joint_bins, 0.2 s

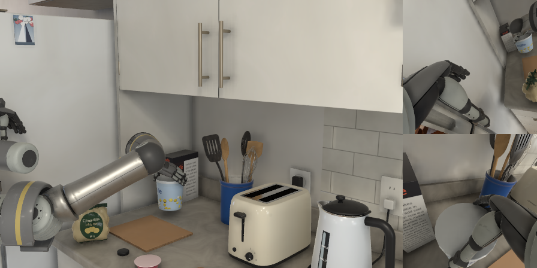R joints -4 120 30 96 -114 76 -47, 706 -498 139, 51 -3 -86, -5 -100 1, 81, tips 12 -20 98, 18 98 99, 4 96 101, -10 92 101, -23 91 83. L joints 170 16 -58 115 104 -106 102, 378 -59 369, 19 -16 -97, -97 14 -21, 81, tips 13 10 103, 18 -89 104, 3 -90 105, -11 -90 102, -24 -88 86. Torso joints 142. Camera -873 -655 596, 98 2 -17, 2 -100 0

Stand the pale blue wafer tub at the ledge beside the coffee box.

126 128 127 120 129 124 124 255 128 128 128 128 128 128 128 128 128 128 128 128 128 128 128 128 128 128 128 128 128 128 255 128 128 128 128 128 128 128 128 128 128 128 128 128 128 128 128
